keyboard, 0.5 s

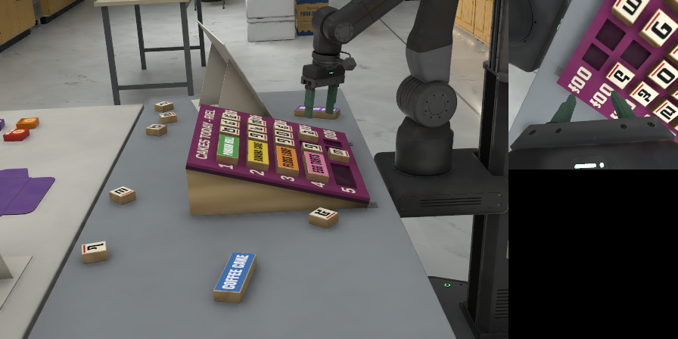R 140 518 1654, -13 99 1, -76 -9 -65, 66. Base. Camera 1424, -2 38 93, 100 5 0

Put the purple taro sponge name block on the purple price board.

> d5 f2 w73 k5 e46 l1
